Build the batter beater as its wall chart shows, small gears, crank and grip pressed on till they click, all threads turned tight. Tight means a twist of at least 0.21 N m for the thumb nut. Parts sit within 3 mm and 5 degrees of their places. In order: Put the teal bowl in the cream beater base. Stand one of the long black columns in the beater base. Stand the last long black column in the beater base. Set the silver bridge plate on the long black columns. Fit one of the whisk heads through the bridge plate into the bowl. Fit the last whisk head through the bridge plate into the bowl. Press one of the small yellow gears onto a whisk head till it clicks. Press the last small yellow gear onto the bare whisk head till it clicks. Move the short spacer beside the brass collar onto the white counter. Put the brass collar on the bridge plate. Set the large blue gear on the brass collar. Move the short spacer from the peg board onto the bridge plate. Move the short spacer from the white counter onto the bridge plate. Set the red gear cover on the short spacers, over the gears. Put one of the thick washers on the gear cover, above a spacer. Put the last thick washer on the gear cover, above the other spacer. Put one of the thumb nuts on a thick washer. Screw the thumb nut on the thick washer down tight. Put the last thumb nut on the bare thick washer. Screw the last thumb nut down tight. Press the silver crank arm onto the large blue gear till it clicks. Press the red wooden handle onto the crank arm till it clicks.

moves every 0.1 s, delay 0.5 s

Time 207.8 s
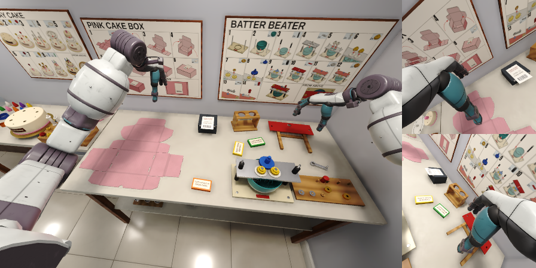C548 R633635388497600499461500592103t521496654i534619655m510619655e648610259 L455607412500600500487500401119t521513652i530370654m506370654e388611309

R518533542501517498500
R517537537501515497500
R513540528501512497500
R508540519501508497500
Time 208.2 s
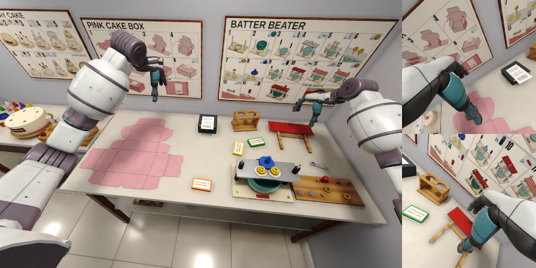C548 R642646408498600499488501599103t521496654i534619655m510619655e638610274 L455607412500600500488500401119t521513652i530370654m506370654e388611309

R505539510501505498500
R503536505
R502530502
R500523500
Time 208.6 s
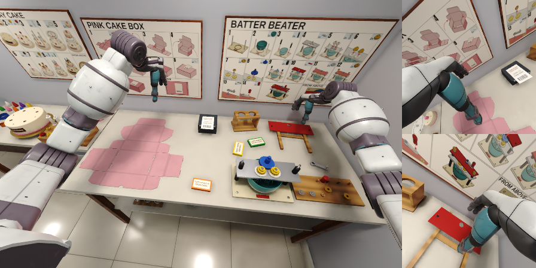C548 R650659424498600499511502599103t521496654i534619655m510620655e626607290 L455607412500600500488500401119t521513652i530370654m506370654e388611309

R500516499
R500511499
hold
R500502500
